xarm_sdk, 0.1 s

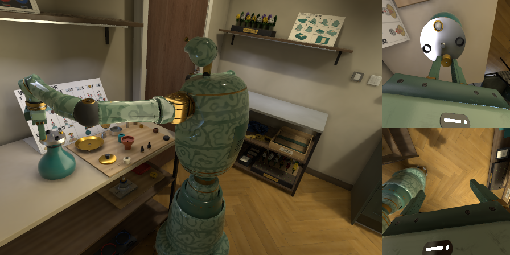R 192 -568 175, 0 0 -100, 0 -100 0, 110. L 522 548 205, 0 1 -100, -91 42 0, 25. Base. Camera -384 918 716, 44 -78 -44, -83 -54 13
right.set_servo_cartesian([191.8, -567.8, 175.3, 180.0, 0.1, 0.0])
right.set_gripper_position(850)
left.set_servo_cartesian([522.0, 548.3, 204.7, 179.8, 0.4, -114.8])
left.set_gripper_position(192)
base.move(0.0, 0.0, 0.0)

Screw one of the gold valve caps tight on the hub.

right.set_servo_cartesian([191.5, -568.3, 174.8, 180.0, 0.0, 0.0])
left.set_servo_cartesian([522.2, 546.3, 206.0, 179.8, 0.4, -136.3])
left.set_gripper_position(0)
base.move(0.1, -0.2, 0.0)
